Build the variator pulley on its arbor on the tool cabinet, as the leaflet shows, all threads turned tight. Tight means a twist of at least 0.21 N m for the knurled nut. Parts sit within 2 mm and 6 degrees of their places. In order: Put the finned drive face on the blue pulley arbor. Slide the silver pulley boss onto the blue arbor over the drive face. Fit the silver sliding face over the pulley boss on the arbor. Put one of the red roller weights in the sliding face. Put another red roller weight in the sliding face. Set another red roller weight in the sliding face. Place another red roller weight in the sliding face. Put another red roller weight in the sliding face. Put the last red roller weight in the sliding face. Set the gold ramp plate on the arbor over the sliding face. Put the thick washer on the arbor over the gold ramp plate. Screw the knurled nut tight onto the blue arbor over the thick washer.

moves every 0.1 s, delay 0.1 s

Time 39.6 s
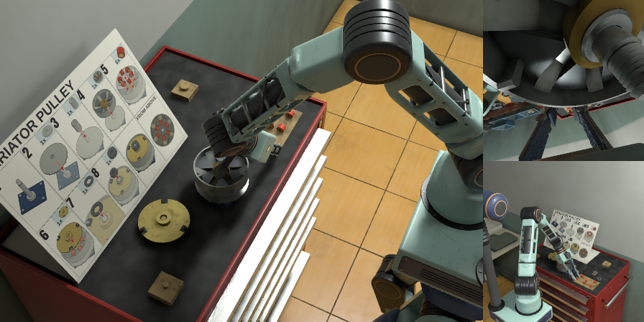C552 R513768470532577556414500550031e544647414

R500498500
R500488500
R500478500499500501500
R501482501494500504500
R502493503488500506500
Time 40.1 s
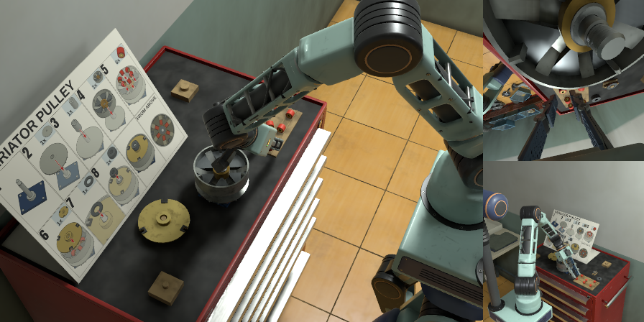C552 R513762470531578554414500550031e548644415

R502498504485500508500
R501498503485500509500
R501497502485500509500
R501497502485500509500
R501497503484500509500
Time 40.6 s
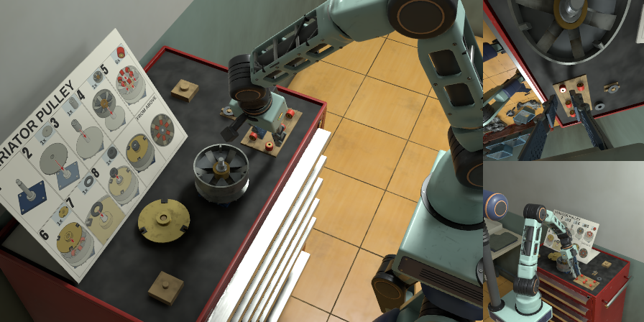C552 R514761471518593531414500550031e560636425

R501497503484500509500
R502497503485500509500
R501497503486500508500
R501498502490500506500
R500499502494500504500
